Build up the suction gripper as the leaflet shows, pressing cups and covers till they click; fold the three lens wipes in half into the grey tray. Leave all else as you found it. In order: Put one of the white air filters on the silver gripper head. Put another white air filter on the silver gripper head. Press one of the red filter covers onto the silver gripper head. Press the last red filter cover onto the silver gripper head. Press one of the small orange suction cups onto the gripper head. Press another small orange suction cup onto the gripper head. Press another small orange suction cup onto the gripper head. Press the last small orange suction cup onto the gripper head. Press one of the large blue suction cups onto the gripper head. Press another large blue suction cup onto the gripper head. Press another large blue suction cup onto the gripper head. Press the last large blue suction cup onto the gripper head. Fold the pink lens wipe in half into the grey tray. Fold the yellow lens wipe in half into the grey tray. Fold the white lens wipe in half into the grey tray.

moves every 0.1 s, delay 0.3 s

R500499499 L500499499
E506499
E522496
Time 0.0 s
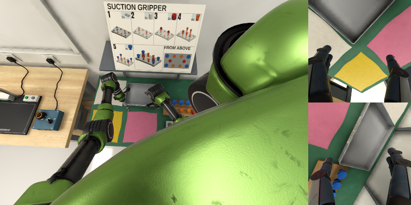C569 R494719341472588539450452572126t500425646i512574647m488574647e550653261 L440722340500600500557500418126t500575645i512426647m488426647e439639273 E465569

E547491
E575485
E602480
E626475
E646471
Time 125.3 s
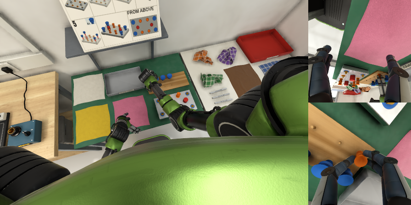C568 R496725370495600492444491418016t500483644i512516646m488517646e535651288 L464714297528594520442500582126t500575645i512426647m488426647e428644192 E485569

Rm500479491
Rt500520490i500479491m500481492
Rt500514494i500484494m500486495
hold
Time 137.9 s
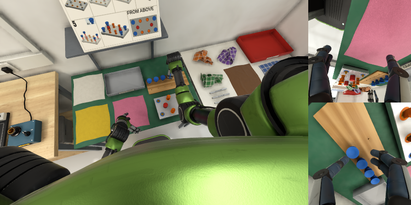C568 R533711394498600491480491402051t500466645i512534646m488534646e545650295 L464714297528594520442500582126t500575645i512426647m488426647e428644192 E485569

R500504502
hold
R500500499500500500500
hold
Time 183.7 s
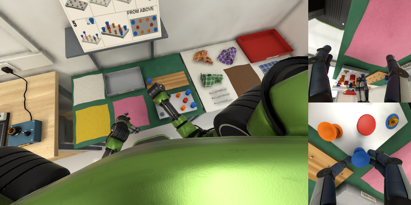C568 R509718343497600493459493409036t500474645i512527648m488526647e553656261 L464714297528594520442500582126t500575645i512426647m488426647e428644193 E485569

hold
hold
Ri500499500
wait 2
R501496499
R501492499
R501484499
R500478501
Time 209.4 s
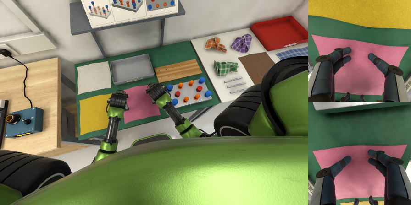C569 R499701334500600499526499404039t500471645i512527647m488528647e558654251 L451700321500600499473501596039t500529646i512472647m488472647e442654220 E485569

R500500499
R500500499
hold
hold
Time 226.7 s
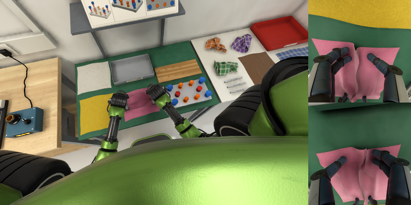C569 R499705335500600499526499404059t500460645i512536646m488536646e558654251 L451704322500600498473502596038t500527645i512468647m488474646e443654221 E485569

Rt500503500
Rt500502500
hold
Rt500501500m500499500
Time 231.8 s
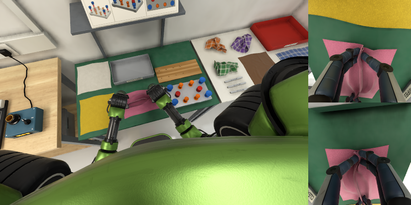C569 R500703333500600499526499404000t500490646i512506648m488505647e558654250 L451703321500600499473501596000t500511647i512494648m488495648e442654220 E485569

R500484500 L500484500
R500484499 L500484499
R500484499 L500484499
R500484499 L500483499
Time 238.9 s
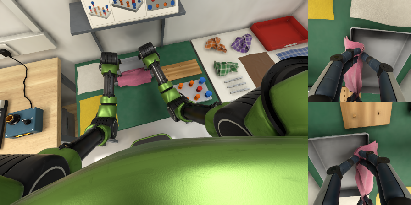C569 R486687387501600498526498404000t500491646i512506648m488505647e531645295 L439687374500600499473501596000t500511647i512495648m488495648e444645272 E485569

R494515521 L494516521
R494515521 L494515522
R495515521 L494515521
R495515521 L494515521
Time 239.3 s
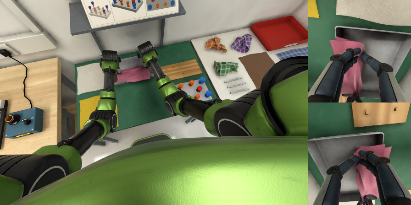C569 R484692394501600498526498404000t500491646i512506648m488505647e529641301 L436692381500600499473501596000t500511647i512495648m488495648e443641278 E485569

R495513520 L494513520
R495511519 L495511519
R496509516 L496509516
R497507513 L497508512
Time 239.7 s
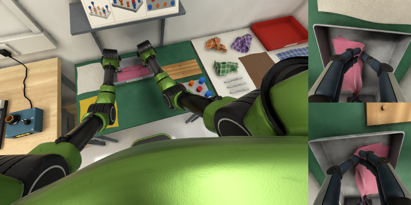C569 R482697402500600498526498404000t500491646i512506648m488505647e526636308 L434697389500600499473501596000t500511647i512495648m488495648e442636286 E485569

R498505508 L497505508
R499502505 L498502505
hold
hold
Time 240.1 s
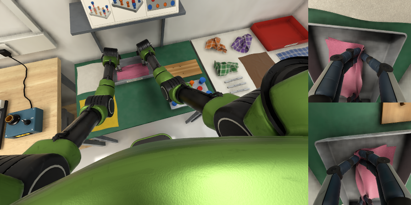C569 R480701408500600498526498404000t500491646i512506648m488505647e523631315 L433701395500600499473501596000t500511647i512495648m488495648e442631293 E485569

R500500499
hold
hold
hold
hold
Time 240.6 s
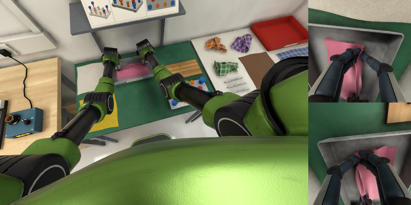C569 R480702409500600499526499404000t500491646i512506648m488505647e522629316 L432702396500600499473501596000t500511647i512495648m488495648e441629295 E485569

hold
R501499498
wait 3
Rt500518491 Lm500517492
Rt500511494i500492496m500493496 Lt500488494i500508495m500509495
Rt500497497i500506498m500506498 Lt500502498i500494498m500494498
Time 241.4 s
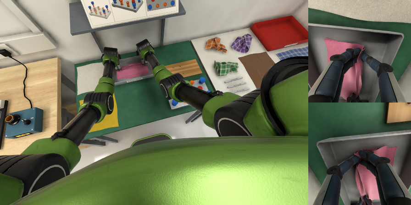C569 R480702409500600499526499404000t500491646i512506648m488505647e522629316 L432702396500600499473501596000t500511647i512495648m488495648e441629295 E485569

Rt500487499i500515499m500515499 Lt500511499i500484499m500485498
Rt500485500i500517499m500517500 Lt500513500i500483500m500483499
Ri500513501
Rt500496501i500505501m500506501 Li500494500m500494500
R500498499 Lt500501500
hold
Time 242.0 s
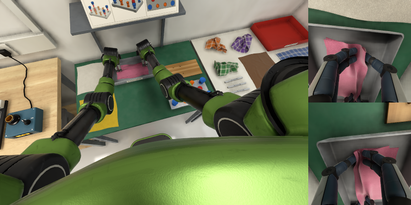C569 R480702409500600499526499404018t500481645i512517646m488516646e522629316 L432702396500600499473501596018t500519645i512483647m488484646e441629294 E485569

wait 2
R500498500 L500498500
R499497502 L499497502
R499496505 L499496505
R499495506 L498495506
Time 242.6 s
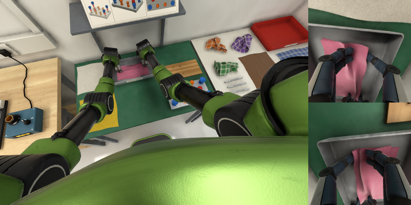C569 R480702409500600499526499404028t500477646i512522647m488523647e522629316 L432702396500600499473501596028t500523646i512478647m488478646e441629294 E485569

R499494507 L498494507
R498493507 L498493507
R498491506 L498492506
R499490504 L499490504
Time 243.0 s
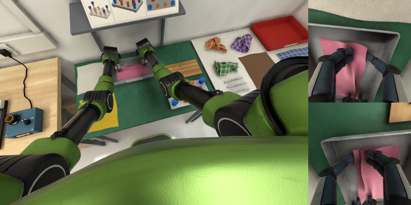C569 R480701411500600499526499404028t500477646i512522647m488523647e522627318 L432702398500600499473501596028t500523646i512478647m488478646e441627296 E485569

R499486502 L499486502
R500483499 L500484499
R501482496 L501482496
R502482494 L502482494
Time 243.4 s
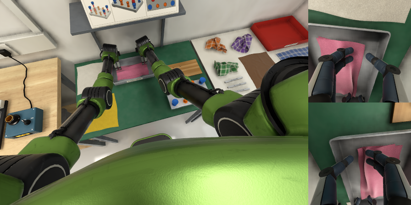C569 R479699413500600499526499404028t500477646i512522647m488523647e521625320 L431699400500600499473501596028t500523646i512478647m488478646e441624299 E485569

R501487495 L502486495
hold
R500497498
hold
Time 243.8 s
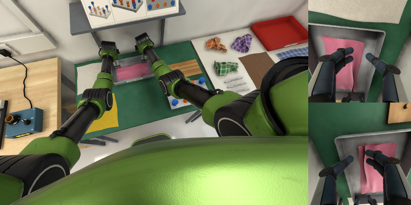C569 R479695413500600499526499404028t500477646i512522647m488523647e522627319 L431695400500600499473501596028t500523646i512478647m488478646e441626297 E485569

hold
hold
R500499497t500492500i500508500m500507500
R500501495t500486500i500514500m500513500
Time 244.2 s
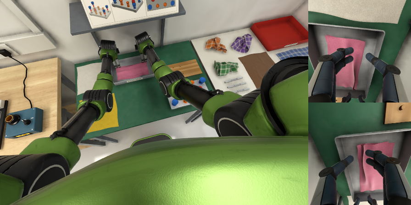C569 R479692412500600499526499404028t500477646i512522647m488523647e522627318 L431692400500600499473501596028t500523646i512478647m488478646e441627297 E485569

R499502491
R499504488
R498504486
R498506485
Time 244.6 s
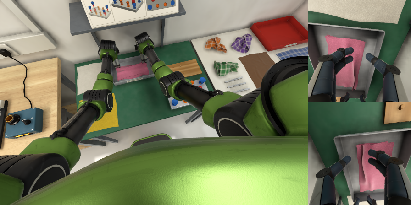C569 R479693412500600499526499404046t500468646i512531647m488531647e522628318 L431692400500600499473501596028t500523646i512478647m488478646e441627297 E485569

R497505485
R497506485
R497506486
R498507488
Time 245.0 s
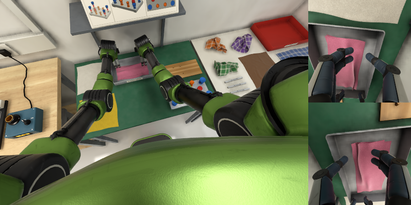C569 R478694408500600499526499404055t500463646i512536647m488535647e522631314 L431692400500600499473501596028t500523646i512478647m488478646e441627297 E485569

R499510491
R500512495
R501514497
R501514498
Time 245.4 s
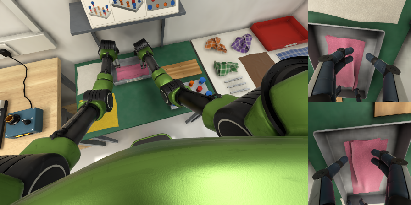C569 R477697403500600499526499404055t500463646i512536647m488535647e523634311 L431692400500600499473501596028t500523646i512478647m488478646e441627297 E485569

R501511498
R501508498
hold
hold
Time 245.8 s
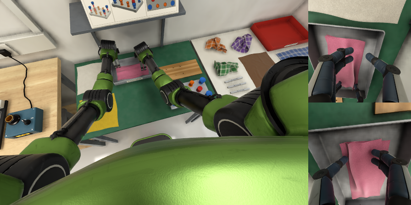C569 R477702403500600499526499404055t500463646i512536647m488535647e523634310 L431692400500600499473501596028t500523646i512478647m488478646e441627297 E485569

hold
hold
R501501498t500498500i500503500m500503500 L500499499
R501500497t500496500i500505500m500505500
R501500496i500506499m500507499
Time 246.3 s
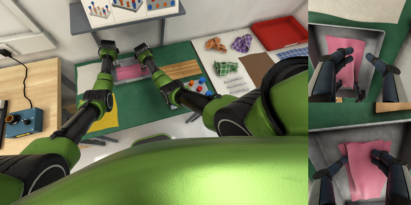C569 R477703403500600499526499404055t500463646i512536647m488535647e523634311 L431692400500600499473501596028t500523646i512478647m488478646e441627297 E485569

R501500495i500506499m500507499
R501500495t500496500i500507500m500507500
R501500495t500495500i500507500m500507500
R501500495t500494500i500507500m500507500
R501500496t500495500
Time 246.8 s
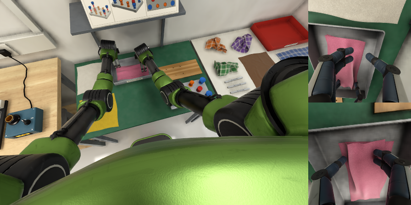C569 R478703402500600499526499404064t500460646i512541646m488541646e523634310 L431692400500600499473501596028t500523646i512478647m488478646e441627297 E485569

R501500497t500495500i500504500
Rt500496499i500502500m500502500
Rt500499499m500501500
Rt500505500i500495501m500496501
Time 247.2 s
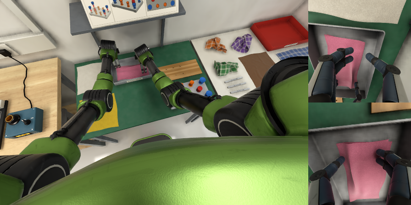C569 R478703401500600499526499404074t500455646i512547646m488547646e524635309 L431692400500600499473501596028t500523646i512478647m488478646e441627297 E485569

Rt500511500i500491501m500492501
Rt500514499i500489500m500489500
Rt500509499
Rt500506499i500492499m500492499
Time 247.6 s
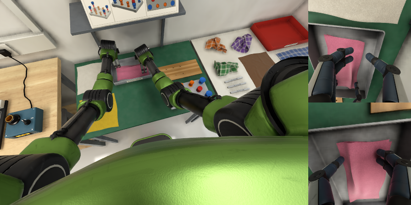C569 R478703400500600499526498404074t500456645i512547646m488547646e524635309 L431692400500600499473501596028t500523646i512478647m488478646e441627297 E485569

Rt500503500i500494500m500494500
hold
hold
Ri500497500m500498500
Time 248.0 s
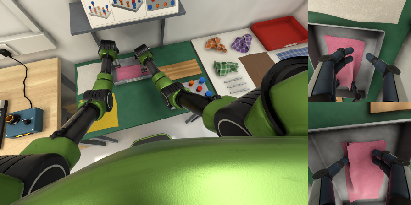C569 R478703400500600498526498404052t500467644i512537646m488537646e524635309 L431692400500600499473501596028t500523646i512478647m488478646e441627297 E485569

Rm500498500
hold
Rt500500501
Ri500499501
R500499500t500496501i500503501m500502501
R500500501
R500500502t500486500i500512500m500511500
R500500502t500484500i500516500m500515500
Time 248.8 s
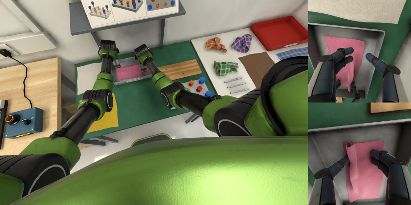C569 R478703400500600499526498404048t500468645i512533646m488534646e524635309 L431692400500600499473501596028t500523646i512478647m488478646e441627297 E485569

R500500502i500516500m500516500
R500500502i500513500m500512500
Rt500498500i500508499m500508499
hold
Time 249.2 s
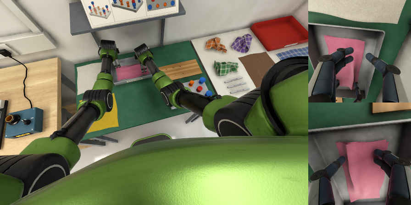C569 R478703401500600499526499404073t500454646i512544647m488545647e523635309 L431692400500600499473501596028t500523646i512478647m488478646e441627297 E485569

Rm500502499
Ri500499500m500499500
hold
Ri500497501m500497501
Ri500496501
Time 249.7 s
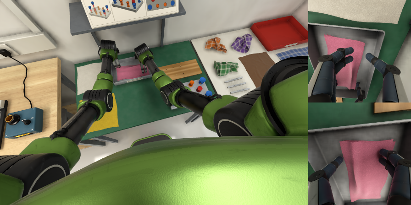C569 R478703402500600499526499404086t500450646i512554646m488553646e523634310 L431692400500600499473501596028t500523646i512478647m488478646e441627297 E485569

Ri500496501m500496501
R500498499t500498500i500497500m500498500 L500499498t500508500i500492500m500492500
R500497499m500498500 L501498496t500517500i500484500m500483500
R500492499 L502497492t500524500i500477500m500476500
R500487499 L503495488t500521500i500479500m500479500
R501481497 L505492482
R502477494 L506491476
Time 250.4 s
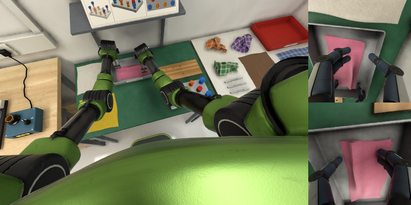C569 R478703402500600499526499404084t500449646i512550646m488550647e523634310 L431692399500600499473501596049t500534646i512468647m488468647e441627296 E485569

R504474490 L507490472
R506474484 L508493469
R509477478 L508495467
R510481474 L508497466
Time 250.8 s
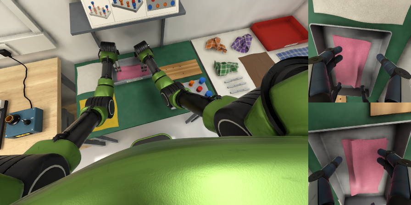C569 R478697401500600499526499404084t500449646i512550646m488550647e524636308 L433690393500600499473500596083t500551646i512451647m488451647e442632291 E485569

R510487471 L508498466
R510493469 L509499465
R510497468 L509500466
R511499467 L509500466
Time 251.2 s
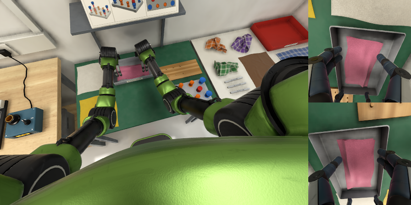C569 R481690394500600499526499404084t500449646i512550646m488550647e527640303 L436688383500600500473500596083t500551646i512450647m488451647e443640281 E485569

R511499466 L509500466
R511499466 L509500466
R511499466 L508499465
R510500467 L508499465
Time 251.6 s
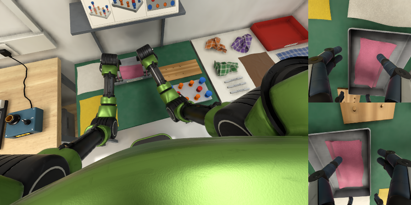C569 R484688384500600499526499404084t500449646i512550646m488550647e531645294 L439688372500600500473500596083t500551646i512450647m488451647e444645271 E485569

R510500467 L509499466
R510500467 L509500466
R511500466 L509500466
R511500466 L508501466
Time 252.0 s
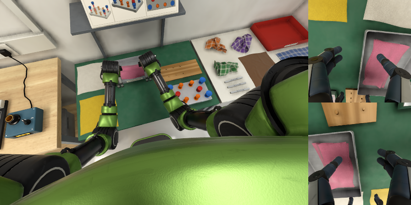C569 R487688374500600499526499404084t500449646i512550646m488550647e535650285 L441688362500600500473500596083t500551646i512450647m488451647e445650260 E485569

R511501466 L509501466
R510502466 L509502466
R509503467 L509503466
R509503467 L509503466
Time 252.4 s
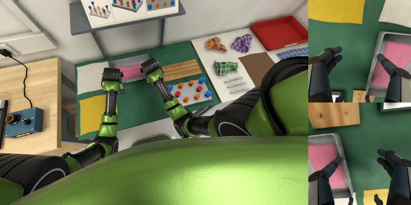C569 R491689362500600499526499404084t500449646i512550646m488550647e540652276 L444689350500600499473500596083t500551646i512450647m488451647e445652250 E485569

R510503467 L509503466
R510504466 L509503466
R510504467 L509504467
R509503468 L509504468
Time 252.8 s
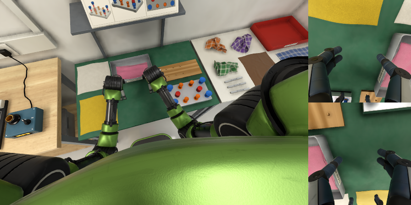C569 R494690351500600499526499404084t500449646i512550646m488550647e546654267 L447690339500600500473500596083t500551646i512450647m488451647e445654240 E485569

R508503471 L508503471
R507502475 L506502475
R506502481 L505502480
R504501486 L504502486
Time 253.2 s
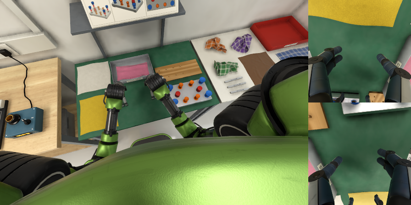C569 R497691341500600499526499404084t500449646i512550646m488550647e552655258 L450691328500600499473500596083t500551646i512450647m488451647e444655229 E485569

R502501492 L502501492
R501500495 L501500496
hold
hold
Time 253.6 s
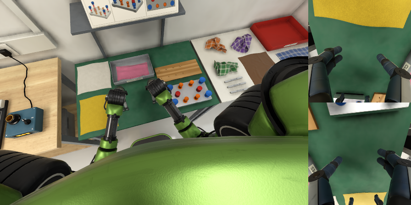C569 R499692335500600499526499404084t500449646i512550646m488550647e556654253 L452692322500600499473501596083t500551646i512450647m488451647e443654223 E485569

hold
B500503500
B500511500
B500523500
B500535500
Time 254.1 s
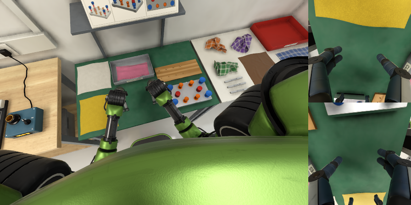C569 R499692334500600499526499404084t500449646i512550646m488550647e557654252 L452692321500600499473501596083t500551646i512450647m488451647e443654222 E485569

B500545501
B500554501
B501561500
B501564500
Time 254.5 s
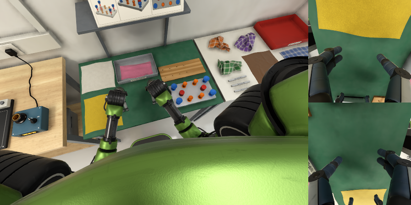C569 R499689336500600499526499403084t500449646i512550646m488550647e558652254 L451689324500600499474501597083t500551646i512450647m488451647e443652224 E485569

B500565501
B500564501
B501561500
B501555500
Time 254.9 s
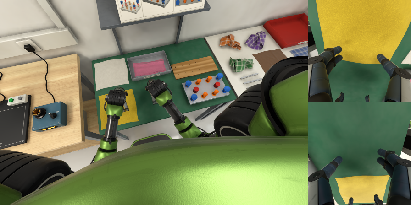C569 R499691336500600499526499404084t500449646i512550646m488550647e557654254 L452692323500600499473501596083t500551646i512450647m488451647e443654224 E485569

B500548501
B500538501
B500526500
B500514500
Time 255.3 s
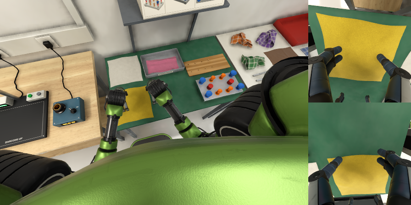C568 R495689336501600499527499404084t500449646i512550646m488550647e556651256 L448689324500600499473501596083t500551646i512450647m488451647e442651225 E485569

hold
hold
R502500500
hold
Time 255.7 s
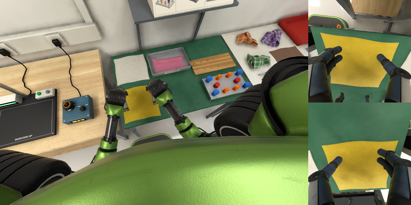C569 R502689337501600499528499404084t500449646i512550646m488550647e561651256 L455689324500600499472501596083t500551646i512450647m488451647e448651224 E485569

hold
hold
hold
hold
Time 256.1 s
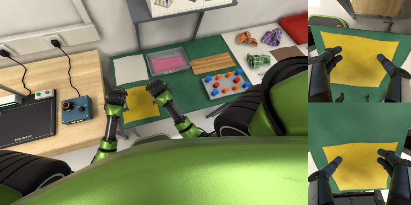C568 R496693334500600499526499403084t500449646i512550646m488550647e552655252 L448693322500600499474501597083t500551646i512450647m488451647e438655222 E485569

hold
R500501499t500499500i500502500m500502500 L500501499t500502500i500498500m500498500
R499502499 L499502499
R499504499 L499504499
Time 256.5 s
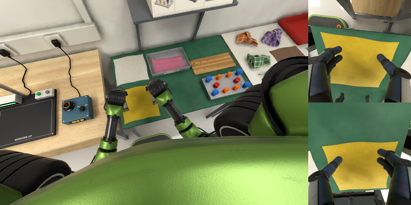C569 R501689337500600499528499404084t500449646i512550646m488550647e560651256 L454689324500600499472501596083t500551646i512450647m488451647e446651224 E485569

R499506498t500499500 L499506500
R499508498 L499508500
R499510498 L499509500
R498510499 L498510499
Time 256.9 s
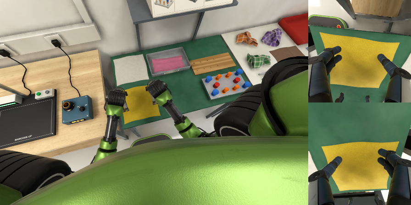C569 R501690337500600499528499404086t500448646i512551646m488551647e560651256 L453690324500600499472501596087t500553646i512449647m488449647e446651224 E485569

R498510499 L498510499
R498509498 L498510500
R499509498 L499509500
R499509498 L499509500
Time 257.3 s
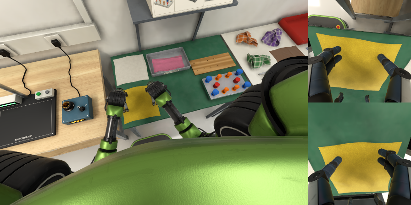C569 R500693337500600499528499404087t500448646i512551646m488551647e560651255 L453693324500600499472501596087t500553646i512449647m488449647e446651223 E485569

R500510499 L499509499
R500510499 L500509499
R500510499 L500510499
R500510499 L500510499500501500500
